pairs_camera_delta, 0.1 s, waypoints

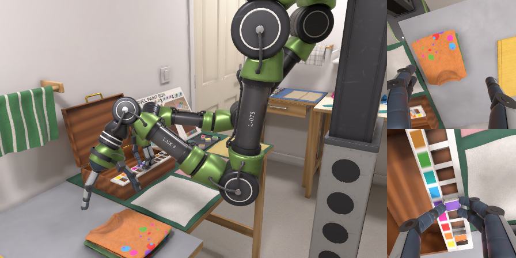R -207 143 1235, 2 94 34, 76 21 -62, 21, tips 0 -19 145, 12 22 146, -12 17 145. L -225 181 826, 2 94 35, -80 22 -56, 126, tips 0 75 145, 12 -74 147, -12 -74 147. Base. Camera 640, -2 -94 -34

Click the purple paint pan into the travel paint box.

R: position x=+0 y=+4 z=+1 rotation rx=+0.0 ry=+0.8 rz=+0.5 grip=-16 thumb thumb_x=+0 thumb_y=+11 thumb_z=-4 index index_x=+0 index_y=-16 index_z=-6 middle middle_x=+0 middle_y=-4 middle_z=-1 | L: position x=+0 y=+0 z=+0 rotation rx=+0.2 ry=-0.2 rz=-0.2 | base forward=+0 left=+0 turn_left=+0.0
